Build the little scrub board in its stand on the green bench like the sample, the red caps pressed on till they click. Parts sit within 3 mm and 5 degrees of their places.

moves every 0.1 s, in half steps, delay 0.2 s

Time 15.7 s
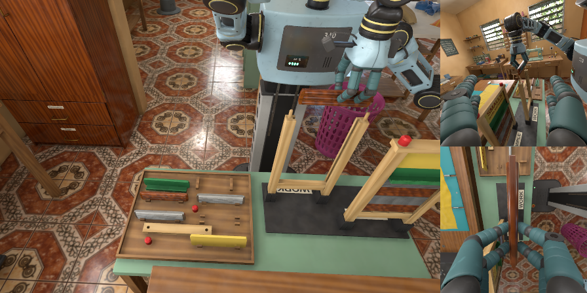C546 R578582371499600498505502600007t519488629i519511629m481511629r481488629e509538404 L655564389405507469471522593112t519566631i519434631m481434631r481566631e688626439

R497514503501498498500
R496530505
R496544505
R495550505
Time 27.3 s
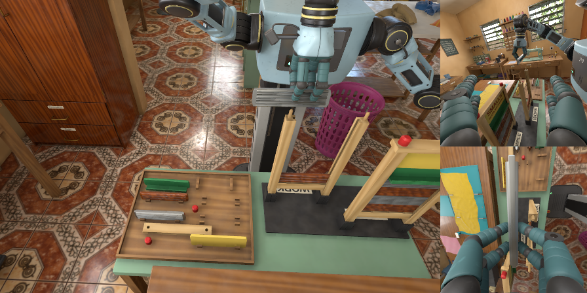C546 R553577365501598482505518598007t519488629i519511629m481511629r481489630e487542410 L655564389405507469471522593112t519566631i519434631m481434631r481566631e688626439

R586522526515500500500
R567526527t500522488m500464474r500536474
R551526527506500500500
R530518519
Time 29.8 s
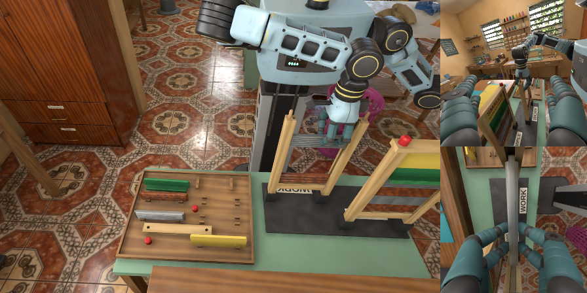C546 R578620372500600497505503600007t519488629i519511629m481511629r481488630e506551396 L655564389405507469471522593112t519566631i519434631m481434631r481566631e688626439

R497618503
R497588503
R497562503t500517492i500472483m500471482r500529482
R497534503t500506498i500490496m500489496r500511496
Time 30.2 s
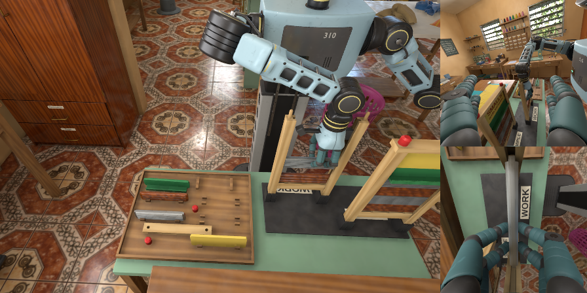C546 R578642372500600497504503600007t519488629i519511629m481511629r481488630e508559392 L655564389405507469471522593112t519566631i519434631m481434631r481566631e688626439

Rt500499500i500501500m500501500r500499500
Rt500497500i500503500m500503500r500497500
hold
hold
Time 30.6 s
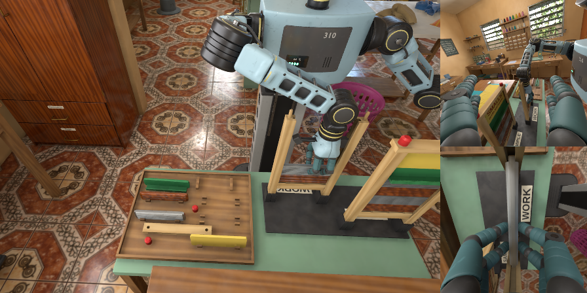C546 R578648372500600497504503600011t519486630i519513630m481513630r481486630e509563390 L655564389405507469471522593112t519566631i519434631m481434631r481566631e688626439

hold
hold
R499472502
R499442502
R499404502
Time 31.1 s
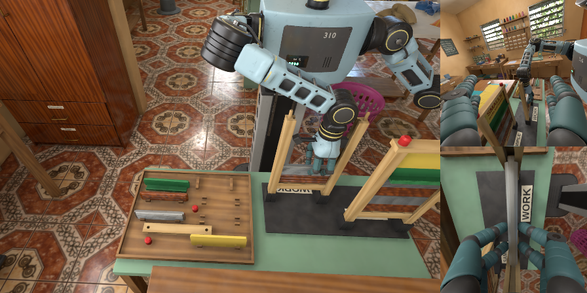C546 R578647372500600497504503600014t519485629i519514629m481515630r481485630e509563391 L655564389405507469471522593112t519566631i519434631m481434631r481566631e688626439

R497378503t500499500i500502500m500502500r500498500
R497358503t500498501i500504501m500503501r500497501
R497350503t500497501m500504501r500497501
R498348501t500497501i500503501r500497501e493442531
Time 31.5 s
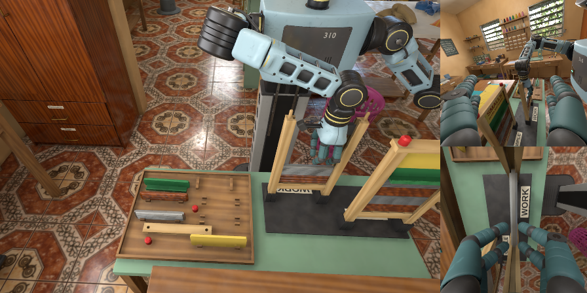C546 R578633372500600496505504600015t519484629i519515630m481516630r481484630e507558393 L655564389405507469471522593112t519566631i519434631m481434631r481566631e688626439

R498348501t500498501i500502501
R498348501
R495348503500500500500t500496500i500505500m500505500r500496500
R475358499498500499500t500496500i500504500r500496500
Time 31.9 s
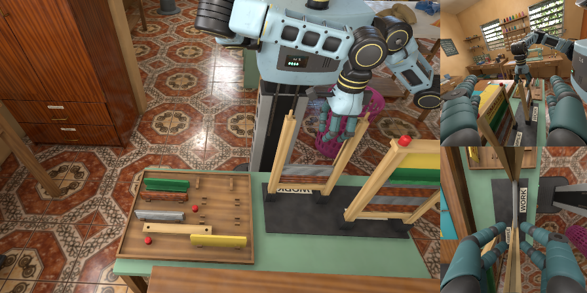C546 R578609372501600496505504600022t519481631i519519631m481519631r481481631e505549397 L655564389405507469471522593112t519566631i519434631m481434631r481566631e688626439

R447376496494500500500
R410416487487500501500
R379454481481500501500
R357484477475500499500
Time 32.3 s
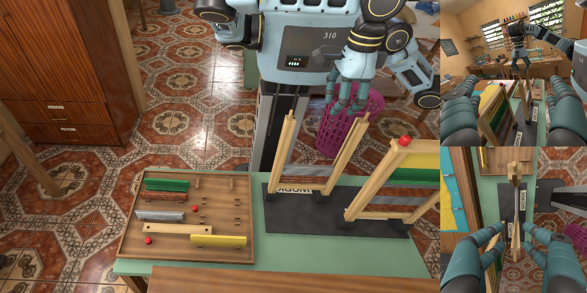C546 R574587371501600494504506600029t519477631i519522631m481523631r481478631e504542402 L655564389405507469471522593112t519566631i519434631m481434631r481566631e688626439

R349500477473500501500e376522559
R348508479473500501500e378532566
R350516481475500501500
R353530484477500502500
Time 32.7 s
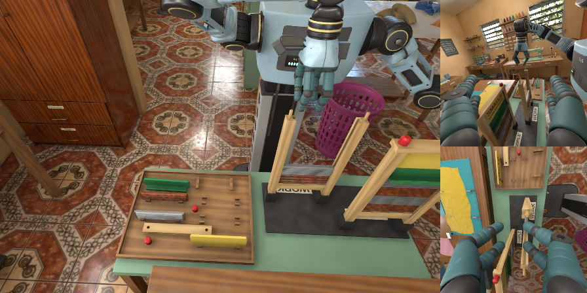C546 R549583366501598479504521598030t519477631i519523631m481523631r481477631e481544413 L655564389405507469471522593112t519566631i519434631m481434631r481566631e688626439

R356546487481500501500
R365568492491500502500
R374584498501500504500
R383598503509500505500
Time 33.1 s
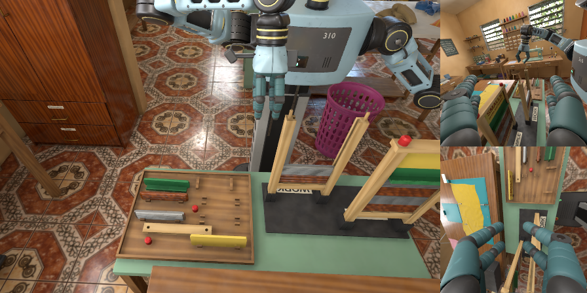C546 R529588364502595469504531595030t519477631i519523631m481523631r481477631e468551421 L655564389405507469471522593112t519566631i519434631m481434631r481566631e688626439

R392606507513502506500
R398612509515502504500e462560548
R399614511515502504500
R399614511515500504500
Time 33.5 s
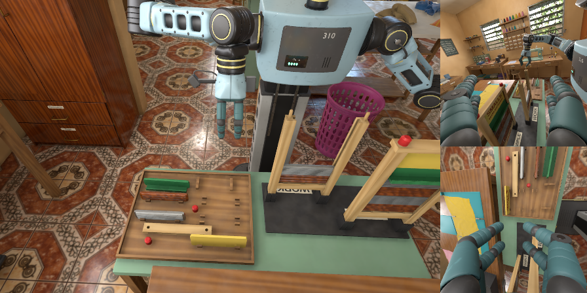C546 R510604364500596473504527596030t519477631i519523631m481523631r481477631e457564430 L655564389405507469471522593112t519566631i519434631m481434631r481566631e688626439

R399616511517500505500
R401616512519500505500
R401616512519502507500
R406616511521502508500
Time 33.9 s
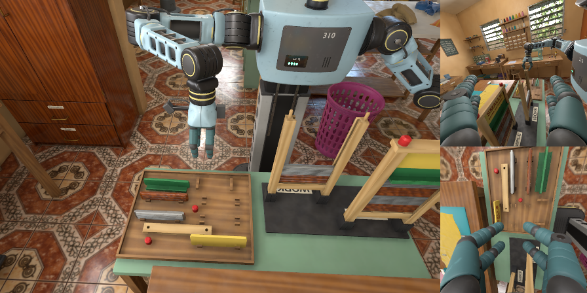C546 R494622365499598482504518598030t519477631i519523631m481523631r481477631e452573438 L655563389405507469471522593112t519566631i519434631m481434631r481566631e688626439

R408618512519502507500
R413622513517502505500
R422626514512500503500
R429630516507500504500
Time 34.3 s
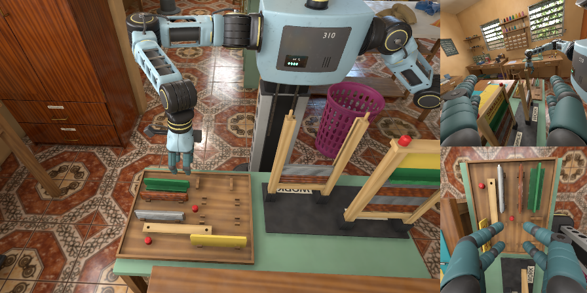C546 R479641367495600493504507600030t519477631i519523631m481523631r481477631e451578441 L655564389405507469471522593112t519566631i519434631m481434631r481566631e688626439

R440626514505500504500
R453606514503500503500
R468580510
R481548507501500502500
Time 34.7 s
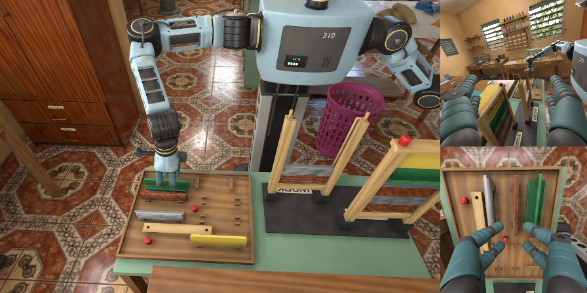C546 R467662369494600499504501600030t519477631i519523631m481523631r481477631e451582440 L655563389405507469471522593112t519566631i519434631m481434631r481566631e688626439

hold
R497508503
hold
hold
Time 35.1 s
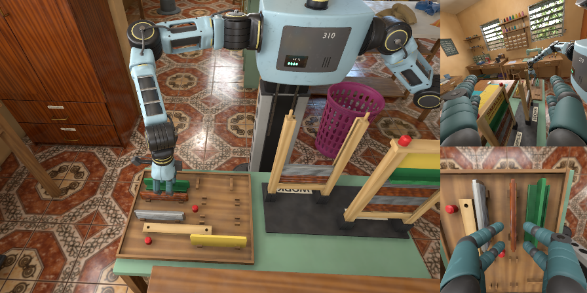C546 R464670370493600500504500600030t519477631i519523631m481523631r481477631e451583438 L655563389405507469471522593112t519566631i519434631m481434631r481566631e688626439

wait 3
R502498501
hold
R502498501
hold
hold
R500520500
R500538500t500504500i500496500m500496500r500504500
R500554500501502498500
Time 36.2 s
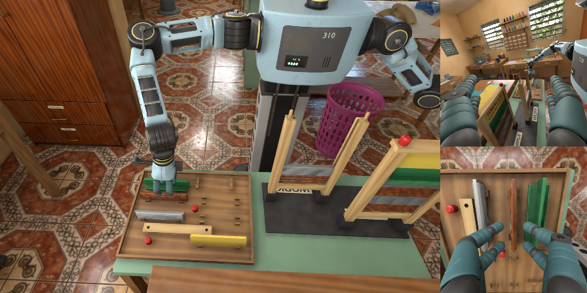C546 R464670370493600500504500600030t519477631i519523631m481523631r481477631e452583438 L655564389405507469471522593112t519566631i519434631m481434631r481566631e688626439

R499556502
R501548502t500503499i500495499m500496499r500505499
R501536502t500508497i500487496m500488496r500513496
R501522502t500502499i500496499m500497499r500504499
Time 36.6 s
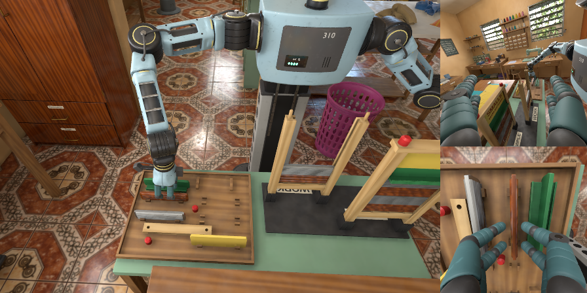C546 R464678370494600501505500600022t519481631i519519631m481520631r481481631e453585434 L655564389405507469471522593112t519566631i519434631m481434631r481566631e688626439

Rt500498501i500504501m500502501r500496501
Rt500496502i500506502m500505503r500494502
Rt500502502i500499502m500499502r500501502
Rt500504501i500497501r500504501
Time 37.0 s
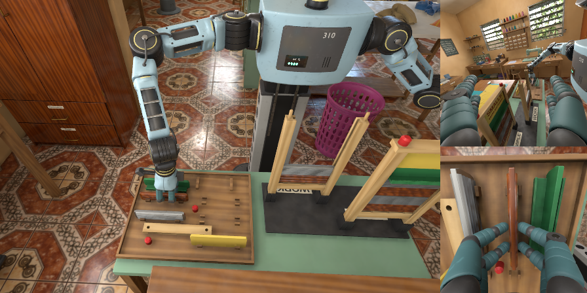C546 R465682370494600501505500600015t519484630i519515630m481515629r481485630e453586433 L655563389405507469471522593112t519566631i519434631m481434631r481566631e688626439

Rt500505500i500495500m500495500r500505500
Rt500506500i500494500m500495500r500506500
Rt500504500i500494500m500494500r500506500
Rt500506497i500491496m500491496r500509496
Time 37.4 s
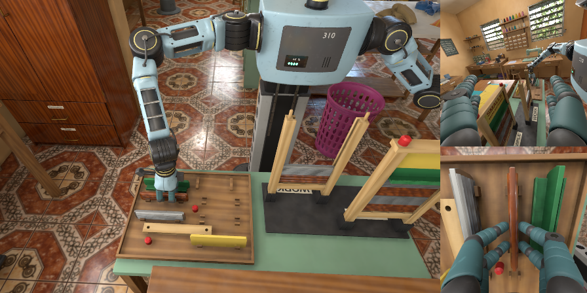C546 R465682370494600500505500600013t519486631i519514631m481515631r481486632e453586433 L655564389405507469471522593112t519566631i519434631m481434631r481566631e688626439

Rt500516491i500475486m500475486r500525486
Rt500525484i500463473m500463474r500537473
Rt500527483i500461470m500461471r500539470
Rt500526484i500461471r500538471
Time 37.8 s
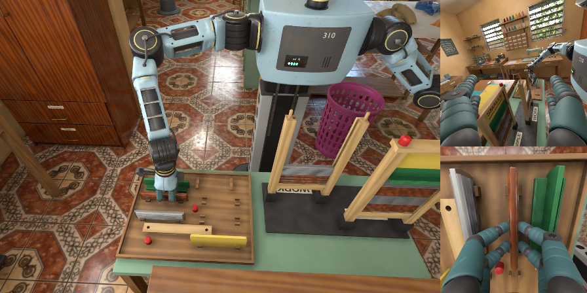C546 R465682370494600500505500600008t519488631i519512631m481513631r481488631e453586433 L655564389405507469471522593112t519566631i519434631m481434631r481566631e688626439

hold
hold
R499480502
R500458500
R502428501
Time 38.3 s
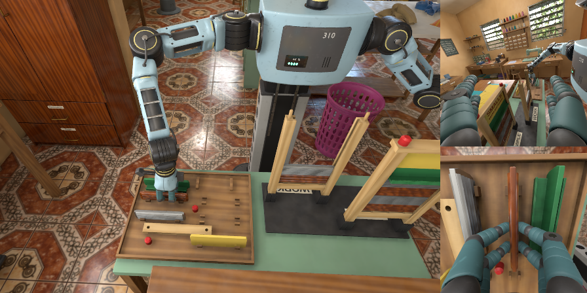C546 R465682370494600500505500600007t519489630i519512631m481512631r481489631e453586433 L655564389405507469471522593112t519566631i519434631m481434631r481566631e688626439

R504404501
R511382499498500499500
R518368497496500499500
R528360495494500498500
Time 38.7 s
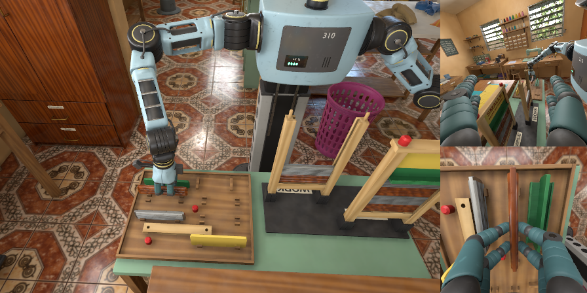C546 R465668370494600500505500600007t519489630i519512631m481512631r481489631e451584438 L655563389405507469471522593112t519566631i519434631m481434631r481566631e688626439

R535358493494500498500
R546360492492500498500
R557362491492498500500
R569368492488498499500
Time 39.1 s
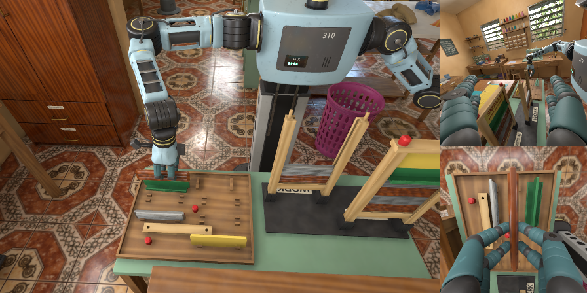C546 R470646368495600496505504600007t519489630i519512631m481512631r481489631e450581443 L655563389405507469471522593112t519566631i519434631m481434631r481566631e688626439

R579374493486498498500
R587380493482498497500
R593386493482498497500e510464472
R598388492484498498500e515456461
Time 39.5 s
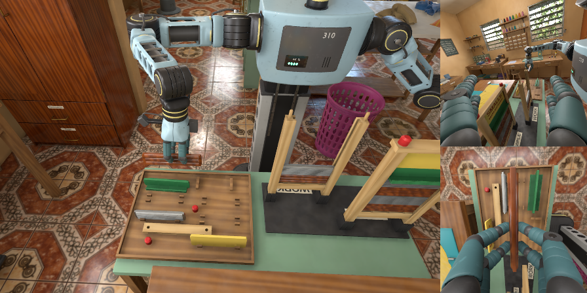C546 R480628366495599489505511599007t519489630i519512631m481512631r481489631e451579442 L655564389405507469471522593112t519566631i519434631m481434631r481566631e688626439

R598388492484500498500t500525485e521448454
R600390492484500498500
R599390494484498498500
R599392494486498498500
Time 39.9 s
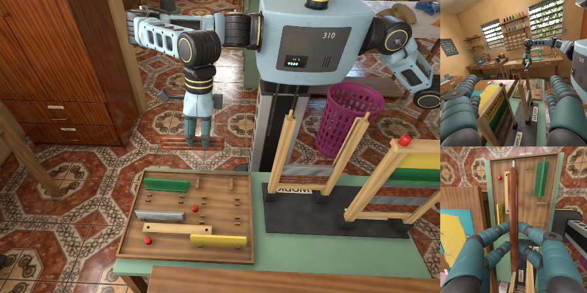C546 R497607364496598479504522598007t519489630i519512631m481512631r481489631e454571435 L655564389405507469471522593112t519566631i519434631m481434631r481566631e688626439

R601392495486498498500
R607398496488498497500
R613408498490498497500
R622422503499500498500e575428438
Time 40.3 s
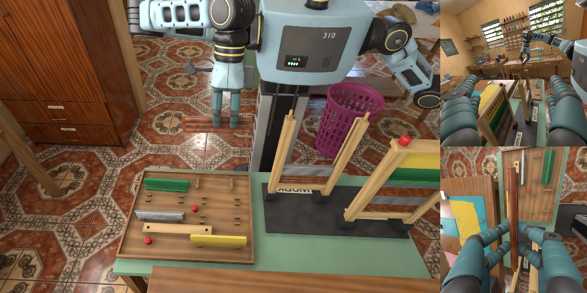C546 R511592363496596472503528596007t519489630i519512631m481512631r481489631e458563428 L655564389405507469471522593112t519566631i519434631m481434631r481566631e688626439

R629436507506500500500e591428434
R636454511516500500500e606432434
R641468516522500502500
R644484519527502501500
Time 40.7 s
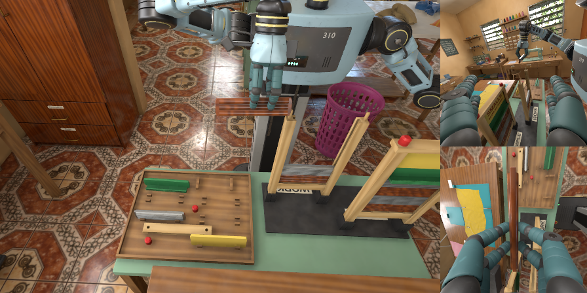C546 R531580363497596472503528596007t519489630i519512631m481512631r481489631e469552418 L655564389405507469471522593112t519566631i519434631m481434631r481566631e688626439

R642492521529502502500
R629500521531502502500
R614506521529500502500
R597514523523500500500
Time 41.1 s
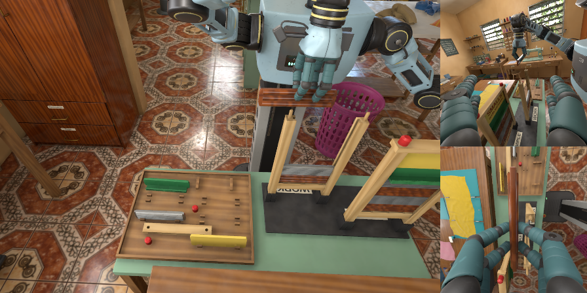C546 R554577365495599487504514599007t519489630i519512631m481512631r481489631e489544407 L655564389405507469471522593112t519566631i519434631m481434631r481566631e688626439

R584520525515500498500
R567526527511500499500
R551526527t500524486i500461470
R530518519
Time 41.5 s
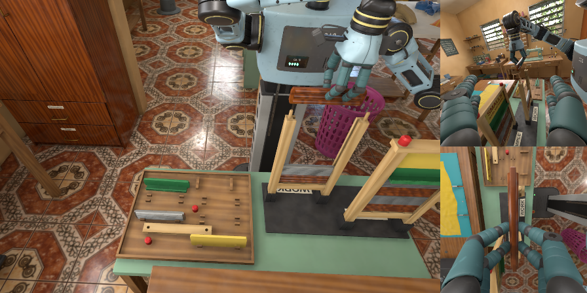C546 R571579369494600499504501600007t519489630i519512631m481512631r481489631e505543401 L655564389405507469471522593112t519566631i519434631m481434631r481566631e688626439

hold
R503504505
hold
hold
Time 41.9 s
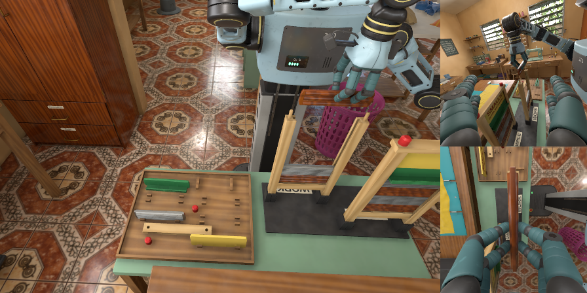C546 R576582371494600501504499600007t519489630i519512631m481512631r481489631e510544400 L655564389405507469471522593112t519566631i519434631m481434631r481566631e688626439

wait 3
R495498503
R495498505
hold
hold
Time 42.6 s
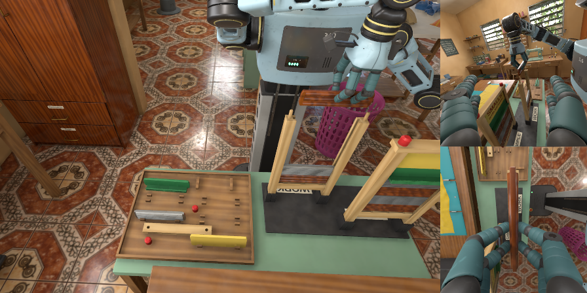C546 R576582371494600501504499600007t519489630i519512631m481512631r481489631e510544400 L655564389405507469471522593112t519566631i519434631m481434631r481566631e688626439

hold
R497514503500502500500
R495528503
R495544505
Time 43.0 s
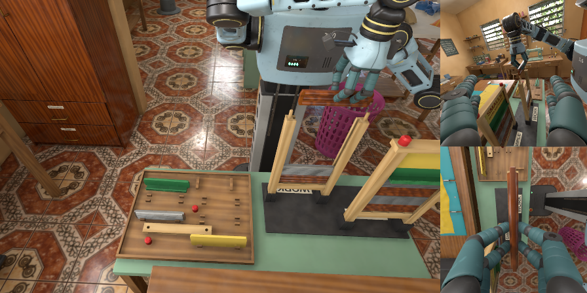C546 R576582371494600501504499600007t519489630i519512631m481512631r481489631e510544400 L655564389405507469471522593112t519566631i519434631m481434631r481566631e688626439

R495548503
R497546503
R497540503
R497538503t500524487m500461470
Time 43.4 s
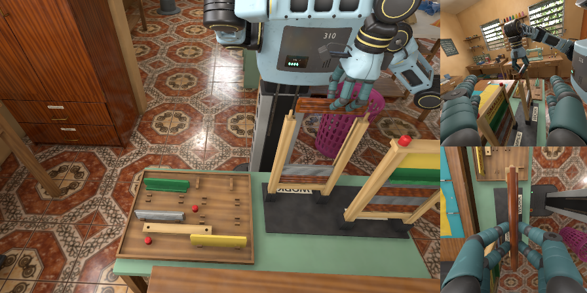C546 R575589372494600501505499600007t519489630i519512631m481512631r481489631e508546399 L655564389405507469471522593112t519566631i519434631m481434631r481566631e688626439

R497544503
R497564503
R497590503e496526486
R497612503
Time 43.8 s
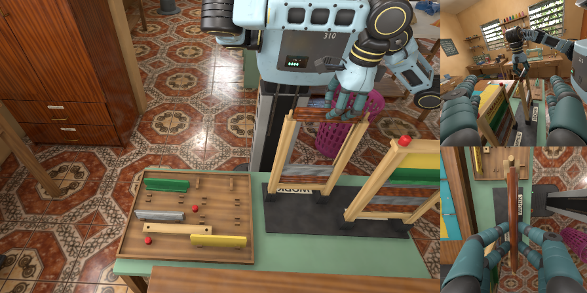C546 R576597372494600501505499600007t519489630i519512631m481512631r481489631e507549397 L655564389405507469471522593112t519566631i519434631m481434631r481566631e688626439

R497624503
R497630503500500500500
R497632503
R497620503
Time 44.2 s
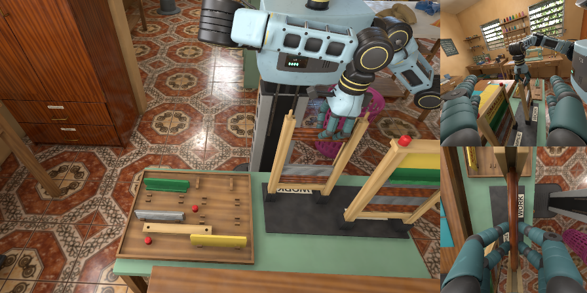C546 R575616372494600501505499600007t519489630i519512631m481512631r481489631e506555394 L655564389405507469471522593112t519566631i519434631m481434631r481566631e688626439

R497602503
R496574505
R496550505t500519491i500468480m500469480r500531480
R497528503t500507498i500488495m500488495r500512495
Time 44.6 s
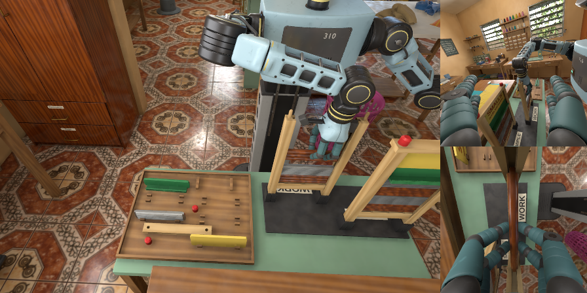C546 R575633372494600502505499600007t519489630i519511631m481512631r481489631e507561392 L655564389405507469471522593112t519566631i519434631m481434631r481566631e688626439

Rt500499500i500501500m500501500r500499500
Rt500497500i500503500m500503500r500497500
Rt500495500i500505500m500505500r500495500
Rt500494500i500506500m500506500r500493500
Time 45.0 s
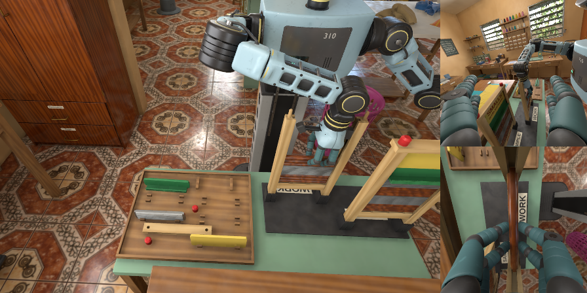C546 R575637372494600501505499600011t519487631i519513631m481514631r481487631e507564391 L655564389405507469471522593112t519566631i519434631m481434631r481566631e688626439

hold
Rm500502500r500497500
Ri500501500
hold
